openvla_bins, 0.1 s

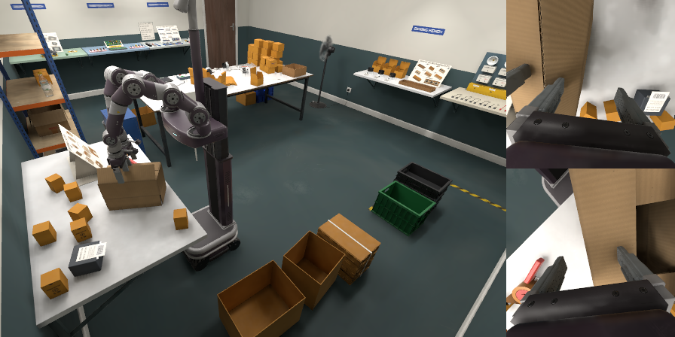R -718 -37 1523, 10 80 59, 17 57 -80, 94. L -678 34 1341, -3 81 59, 17 58 -79, 94. Base. Camera 1854, 3 -81 -59

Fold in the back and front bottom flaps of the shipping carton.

128 128 128 128 128 128 255 127 135 138 128 128 128 255 128 128 128
